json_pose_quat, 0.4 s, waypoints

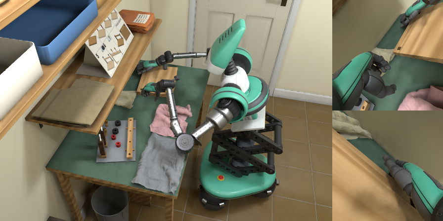R 711 -204 -2, 37 11 -92, 89 26 38, 0, tips 65 96 80, 23 80 104, 4 84 111, -13 78 106, -32 69 91. L 561 104 93, 16 -8 -98, -85 50 -18, 42, tips 15 -18 124, 21 -75 126, 4 -75 125, -13 -75 122, -27 -78 109. Base. Camera 133 1469 1286, 18 -72 -67, -97 -25 0
{"right": {"position": [0.711, -0.204, -0.002], "rotation": [0.117, 0.589, 0.784, 0.157], "gripper": 0.000, "thumb": [0.065, 0.096, 0.080], "index": [0.023, 0.080, 0.104], "middle": [0.004, 0.084, 0.111], "ring": [-0.013, 0.078, 0.106], "little": [-0.032, 0.069, 0.091]}, "left": {"position": [0.561, 0.104, 0.093], "rotation": [0.051, -0.493, 0.865, -0.074], "gripper": 0.042, "thumb": [0.015, -0.018, 0.124], "index": [0.021, -0.075, 0.126], "middle": [0.004, -0.075, 0.125], "ring": [-0.013, -0.075, 0.122], "little": [-0.027, -0.078, 0.109]}, "base": [0.000, 0.000, 0.000]}

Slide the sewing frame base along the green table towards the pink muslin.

{"right": {"position": [0.681, -0.202, -0.003]}, "left": {"position": [0.560, 0.104, 0.093], "thumb": [0.016, -0.017, 0.124], "index": [0.022, -0.074, 0.126]}}
